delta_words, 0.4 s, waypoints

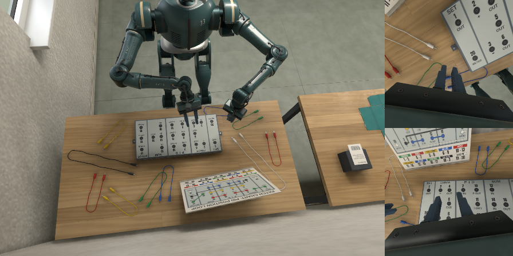R 42 1045 407, 19 77 -61, -95 -1 -31, 38. L 252 1105 454, -3 99 -14, -80 6 60, 14. Base. Camera 1243, 4 94 34, 100 -4 0

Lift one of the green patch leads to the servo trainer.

R right 1 down 1 away 1 L right 48 down 74 away 28 tipaway 8 cw 9 tipright 3 B500500500
